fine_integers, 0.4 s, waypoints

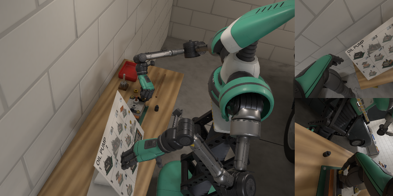R 404 -132 86, 20 24 -95, -76 64 0, 2, tips 15 35 123, 16 60 125, 6 44 73, -10 40 63, -21 39 57. L 372 465 342, 0 0 -100, -100 0 0, 96, tips 15 12 123, 21 -106 124, 4 -106 125, -13 -107 122, -28 -104 102. Base. Camera 390 1023 1132, 0 -74 -67, -99 -9 11
40355,-13208,8635,-11999,25821,1984,191,1532,3472,12344,1610,5953,12470,619,4372,7285,-1003,4033,6320,-2091,3894,5719,37197,46518,34236,-22194,22208,-12,9600,1502,1198,12309,2112,-10564,12424,399,-10618,12530,-1256,-10691,12154,-2815,-10437,10222,0,0,0

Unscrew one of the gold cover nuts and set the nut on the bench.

40552,-13169,8206,-2262,28227,371,1350,1503,2617,12462,1486,6457,12510,619,4367,7416,-1002,4028,6544,-2084,3898,5916,37276,46536,34207,-22199,22212,-8,9600,1501,1197,12309,2112,-10564,12424,399,-10618,12530,-1257,-10692,12154,-2815,-10437,10223,10,-3,0
